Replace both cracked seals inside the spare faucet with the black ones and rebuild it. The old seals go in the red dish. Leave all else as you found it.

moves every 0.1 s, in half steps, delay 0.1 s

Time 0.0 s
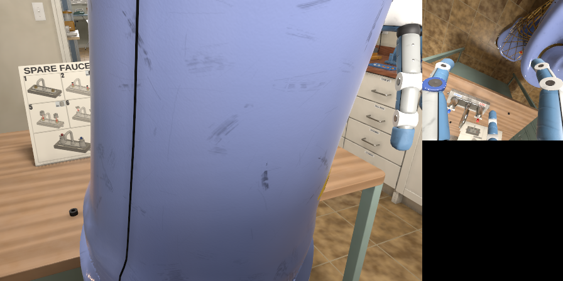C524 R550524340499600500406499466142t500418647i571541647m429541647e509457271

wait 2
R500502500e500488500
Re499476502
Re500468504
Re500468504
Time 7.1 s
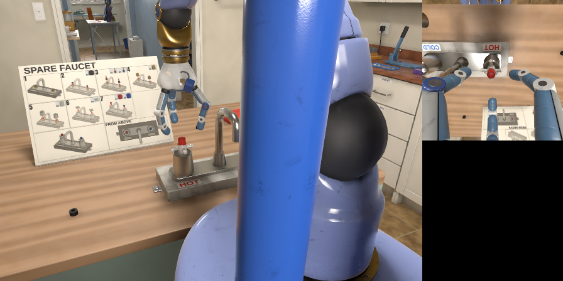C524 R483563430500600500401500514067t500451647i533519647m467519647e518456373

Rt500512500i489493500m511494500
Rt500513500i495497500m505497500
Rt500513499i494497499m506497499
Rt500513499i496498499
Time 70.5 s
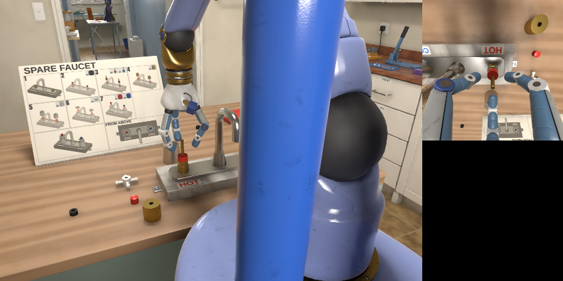C524 R484576430500600500401500514049t500467647i528516647m472517647e519460380

hold
hold
hold
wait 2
R501518498t500505500i495497499m504497500
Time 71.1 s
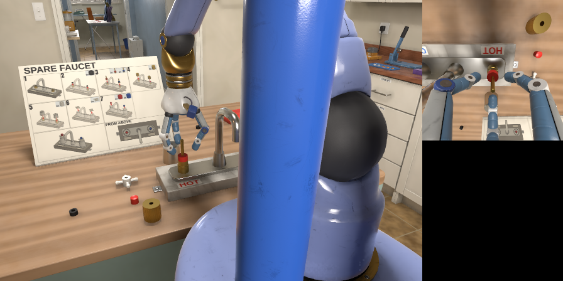C524 R484577430500600500401500514049t500467647i528516647m472517647e518460380

R502536496
R502536496t500505500m504497500
R501524498498500499500t500502499i496498499m504498499
Rt500507498i491495497m509495497
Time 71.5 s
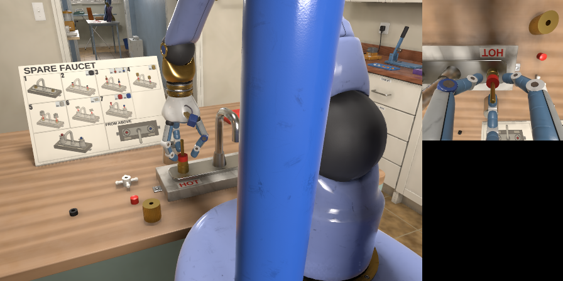C524 R484583430500600500401500514039t500473646i524514646m476514647e517462383

Rt500501500i499499500m502499500
Rt500505499i495497498m505497498
Rt500497502i504502502m496502502
R500500500t500500501i500500501m500500501
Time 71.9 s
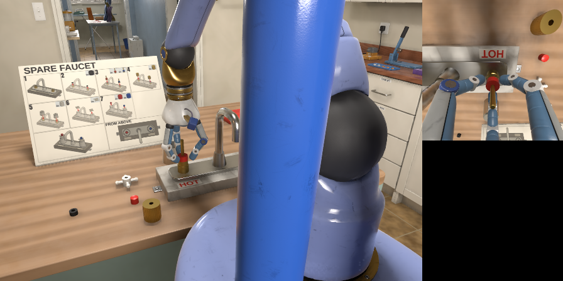C524 R484584430500600499401500514031t500476646i520511645m480512646e516463384

Rt500503501i499500502m501499502
Rt500505500i497498501
Rt500505500i496498500m504498500
Rt500505500i496497500m505497500
Rt500505500i495497500m505497500
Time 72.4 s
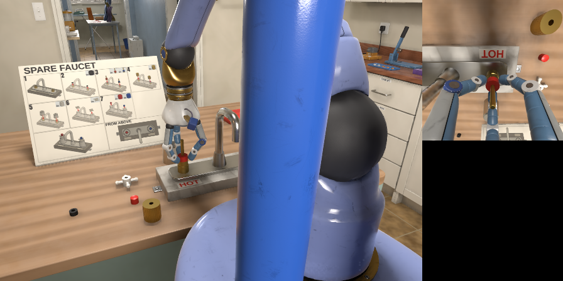C524 R484584430500600499401500514024t500480647i518510647m482510647e516463384

Rt500501499i499499499m502499499
Rt500504498i495497497m506497497
Rt500507496i491495494m510494494
Rt500509496i488494494m512493494
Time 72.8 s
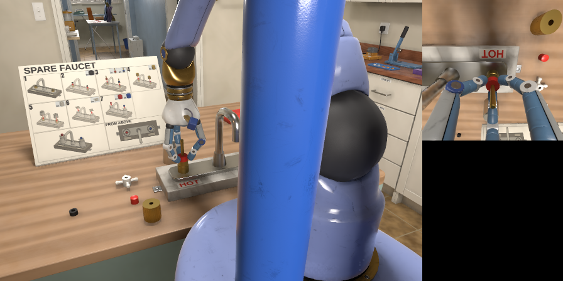C524 R484584430500600499401500514022t500481647i517510647m483510647e516463384

Ri489494495m511494494
hold
hold
R500490500
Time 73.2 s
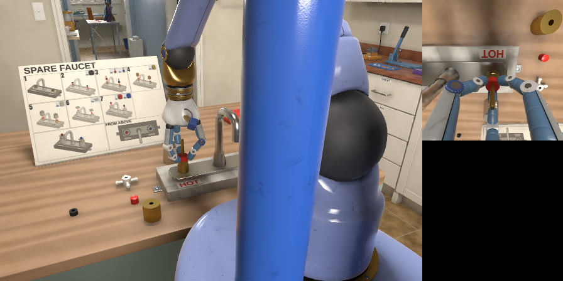C524 R484584430500600499401500514021t500482646i516509646m484509646e516463384

R500480500
R501470498
R502464501
R505464516
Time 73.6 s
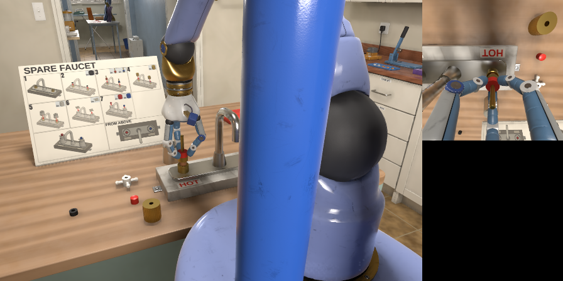C524 R484580429500600500401500514021t500482646i516509646m484509646e517461382

R510472537
R515488560
R520502577
R523514585
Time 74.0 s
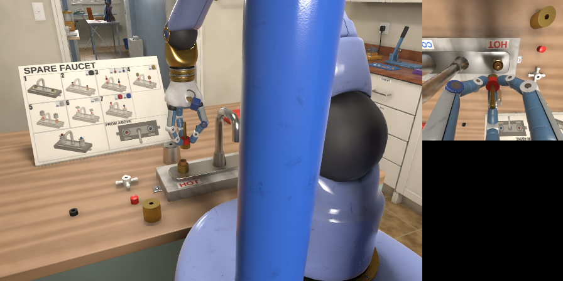C524 R486575439500600499401500514020t500482646i516509646m484509646e520463386

R525524586503500499500
R524536583
R523546580
R520556569
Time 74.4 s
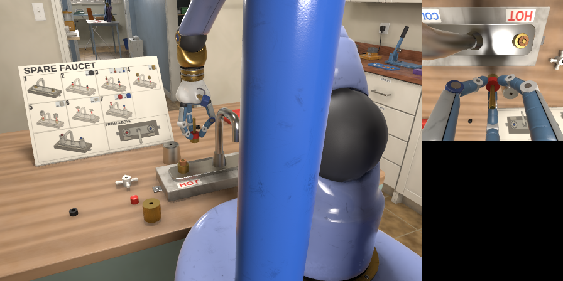C524 R491581457500600499401501514020t500482646i516509646m484509646e520474398

R516560556
R510560537
R506554519
R501540507
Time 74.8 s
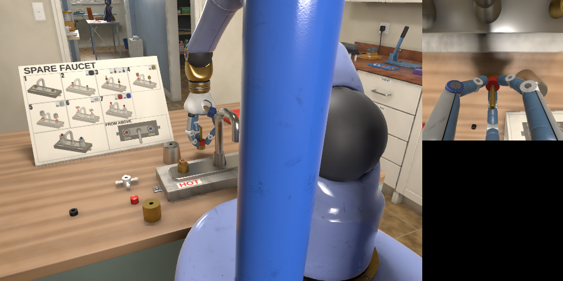C524 R494593467500600499401501514020t500482646i516509646m484509646e519485407

R499526502
R500516500
hold
R501502498
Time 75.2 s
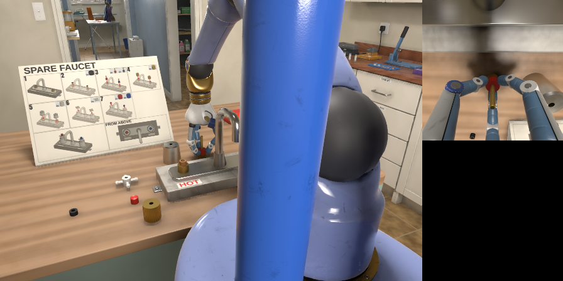C524 R494599468500600500401500514020t500482646i516509646m484509646e519487408

Rm509494495
hold
hold
hold
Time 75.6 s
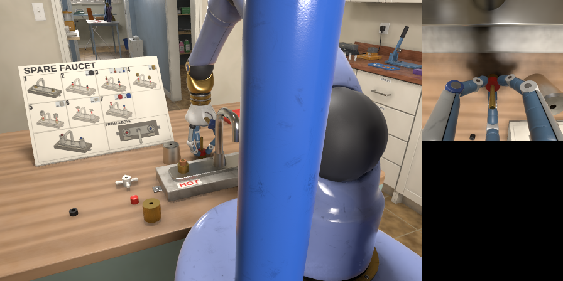C524 R494599468500600500401500514021t500482646i516509646m484509646e519487408

R500500500500498500500t500504499i495497498m505497498
Rt500501500i500499500m501500500
R500498500t500499500i501500500m499501500
R500496500500502500500t500498500i502501500m499501500
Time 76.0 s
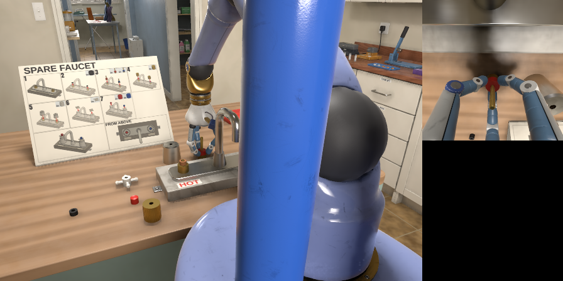C524 R494599468500600500401500513022t500481647i517509646m483509647e519487408

R500486500t500498499m498501499
R500472500t500497500i502501500m498501500
R500454500t500495500i505503500m495503500
R500444500t500495500
